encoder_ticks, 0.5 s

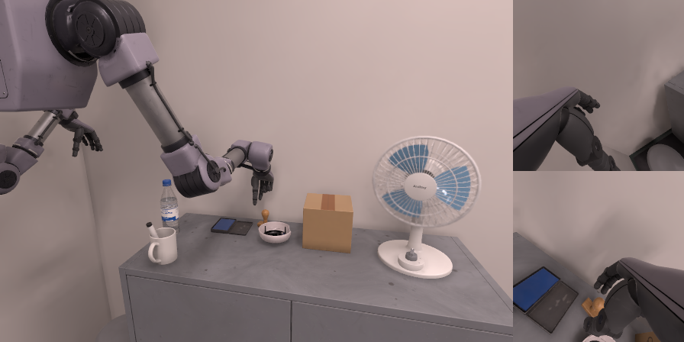R joints 13 18 84 28 -63 -7, 542 -367 133, -5 11 -99, 99 9 -4, 50, tips 15 14 124, 23 79 126, 5 79 125, -11 40 66, -27 38 59. L joints 5 10 130 9 -98 7, 450 300 317, 0 0 -100, -100 0 0, 96, tips 15 12 123, 26 -105 124, 5 -106 125, -16 -106 122, -40 -102 103. Torso joints 722. Base. Camera -470 -644 516, 93 25 -25, 26 -97 -2
2191,2257,3003,2370,1328,1973,50,15,14,124,23,79,126,5,79,125,-11,40,66,-27,38,59,2110,2165,3530,2148,931,2124,96,15,12,123,26,-105,124,5,-106,125,-16,-106,122,-40,-102,103,722,0,0,2048

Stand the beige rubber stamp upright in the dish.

2242,2230,2905,2257,1409,1992,50,15,14,124,23,79,126,5,78,125,-11,40,66,-27,38,59,2111,2165,3529,2149,931,2124,96,15,12,123,26,-105,124,5,-106,125,-16,-106,122,-40,-102,103,722,0,0,2048
